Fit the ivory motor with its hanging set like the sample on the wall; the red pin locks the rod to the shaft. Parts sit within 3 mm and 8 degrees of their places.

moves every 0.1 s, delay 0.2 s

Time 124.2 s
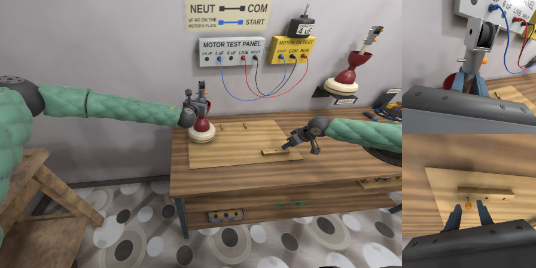C542 R613654392483592535410500457036e687557274 L500602431533509594594500467020e370553341 E494541

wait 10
R499498499
R499495499
R499492499
R499487499
R499481499
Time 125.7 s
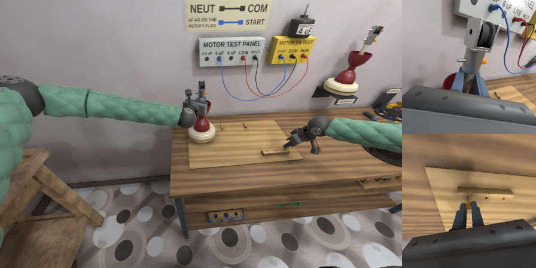C542 R613653392483592535410500457013e687556274 L500602431533509594594500467020e370553341 E494541

R499477498
R497474498500500501500
R491472499498501503500
R484474500496503505500
R475476501494505508500
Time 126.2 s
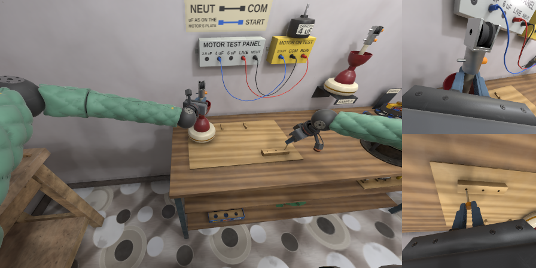C542 R613644392483592535410499457013e688556271 L500602431533509594594500467020e370553341 E494541

R468478501492507511500
R463478501490508513500e491490527
R460478501489508514500e490488529
R460478501490508514500
R460478501490508515500
